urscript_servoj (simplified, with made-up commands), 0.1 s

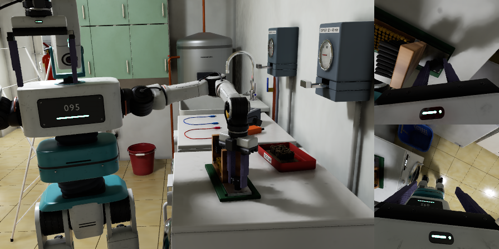R joints 157 14 -106 78 -26 106 -115, 302 -43 427, 0 0 -100, 0 -100 0, 128. L joints 50 101 -54 110 -85 84 -54, 323 509 50, 0 0 -100, 91 41 0, 41. Torso joints 395. Base. Camera 1284 65 533, -93 26 -26, 28 96 -3
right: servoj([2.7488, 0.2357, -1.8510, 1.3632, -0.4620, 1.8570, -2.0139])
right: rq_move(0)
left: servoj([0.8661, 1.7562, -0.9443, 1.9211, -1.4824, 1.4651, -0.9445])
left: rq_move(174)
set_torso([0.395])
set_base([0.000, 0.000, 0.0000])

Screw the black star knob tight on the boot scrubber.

right: servoj([2.7485, 0.2376, -1.8514, 1.3665, -0.4625, 1.8551, -2.0133])
left: servoj([0.8826, 1.7538, -0.9554, 1.9219, -1.4849, 1.4709, -1.3966])
left: rq_move(193)
set_base([0.000, 0.000, 0.0001])
